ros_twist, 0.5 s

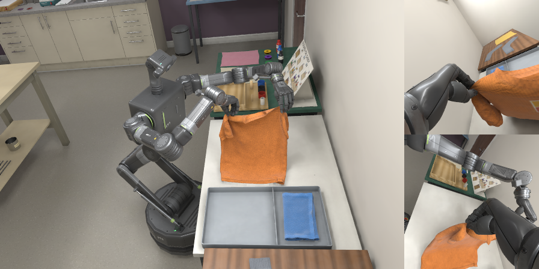R 424 53 334, 0 10 -99, -1 99 10, 0, tips 14 43 125, 22 51 126, 2 52 126, -13 47 122, -28 49 109. L 658 172 336, 27 -35 -90, -63 63 -44, 0, tips 15 -39 125, 22 -51 126, 5 -49 126, -13 -47 121, -27 -49 110. Base. Camera 1165 -1134 1305, -49 62 -61, 84 53 -13

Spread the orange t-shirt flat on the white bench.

right_twist: {linear: {x: -0.037, y: 0.081, z: -0.074}, angular: {x: -0.01, y: 0.02, z: -0.03}}
right_gripper: {position: 0.000}
right_thumb: {thumb_x: 0.000, thumb_y: 0.000, thumb_z: 0.000}
right_index: {index_x: 0.000, index_y: 0.000, index_z: 0.000}
right_middle: {middle_x: 0.000, middle_y: 0.000, middle_z: 0.000}
right_ring: {ring_x: 0.000, ring_y: 0.000, ring_z: 0.000}
right_little: {little_x: 0.000, little_y: 0.000, little_z: 0.000}
left_twist: {linear: {x: -0.039, y: 0.082, z: -0.074}, angular: {x: 0.08, y: 0.03, z: -0.03}}
left_gripper: {position: 0.000}
left_thumb: {thumb_x: 0.000, thumb_y: 0.000, thumb_z: 0.000}
left_index: {index_x: 0.000, index_y: 0.000, index_z: 0.000}
left_middle: {middle_x: 0.000, middle_y: 0.000, middle_z: 0.000}
left_ring: {ring_x: 0.000, ring_y: 0.000, ring_z: 0.000}
left_little: {little_x: 0.000, little_y: 0.000, little_z: 0.000}
cmd_vel: {linear: {x: 0.000, y: 0.000}, angular: {z: 0.000}}
